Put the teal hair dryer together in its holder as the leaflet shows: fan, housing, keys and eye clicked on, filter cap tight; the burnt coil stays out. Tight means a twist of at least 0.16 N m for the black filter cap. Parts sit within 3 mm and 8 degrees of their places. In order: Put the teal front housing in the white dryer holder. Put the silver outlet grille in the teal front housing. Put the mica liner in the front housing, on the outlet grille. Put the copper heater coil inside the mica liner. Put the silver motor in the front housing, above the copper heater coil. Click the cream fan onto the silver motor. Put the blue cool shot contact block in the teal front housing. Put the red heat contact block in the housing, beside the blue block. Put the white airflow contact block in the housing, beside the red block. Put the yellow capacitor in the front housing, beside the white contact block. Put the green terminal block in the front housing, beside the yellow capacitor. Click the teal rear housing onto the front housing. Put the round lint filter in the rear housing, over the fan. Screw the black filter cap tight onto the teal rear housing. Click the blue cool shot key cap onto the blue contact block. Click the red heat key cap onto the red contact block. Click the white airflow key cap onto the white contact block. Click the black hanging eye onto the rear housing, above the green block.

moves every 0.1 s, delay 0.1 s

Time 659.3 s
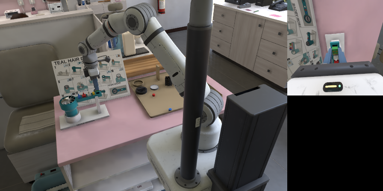C534 R423649498500600500537500407019e491549451

R500509500
R500508500
R500508500
R500508500
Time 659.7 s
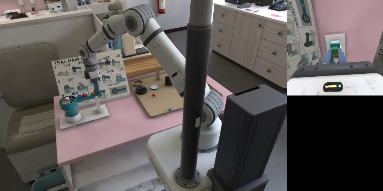C534 R423653498500600500537500407019e490550451

R500509500
hold
hold
R500500500
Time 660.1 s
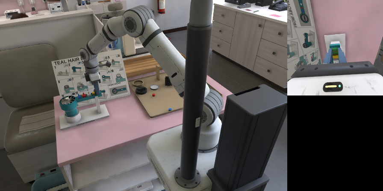C534 R423655498500600500537500407019e489551452

hold
R500500500499500500510
hold
hold
hold
